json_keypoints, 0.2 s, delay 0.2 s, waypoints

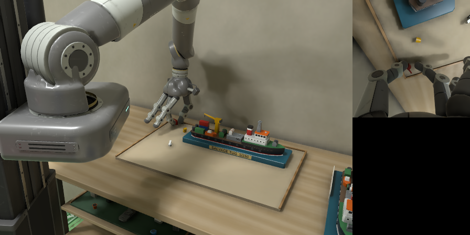R 256 587 36, -5 -4 -100, -73 -68 6, 16, tips 0 -21 176, 30 124 157, 0 18 178, -30 122 160. Base. Camera 332 -660 567, -6 92 -39, 100 7 1
{"arm": {"points": [261.7, 591.9, 155.9, 269.2, 599.1, 35.0, 243.0, 574.4, 37.2], "thumb": [0.0, -20.9, 176.1], "index": [30.3, 124.2, 156.6], "middle": [0.0, 18.5, 178.1], "ring": [-30.3, 121.7, 159.7]}, "base": [0.0, 0.0, 0.000]}

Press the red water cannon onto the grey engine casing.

{"arm": {"points": [261.1, 592.0, 172.2, 270.3, 600.8, 51.2, 240.7, 573.0, 53.8], "thumb": [0.0, -22.9, 176.0], "index": [30.3, 125.2, 157.3], "middle": [0.0, 21.1, 178.1], "ring": [-30.3, 125.4, 156.0]}, "base": [0.2, 0.0, 0.000]}
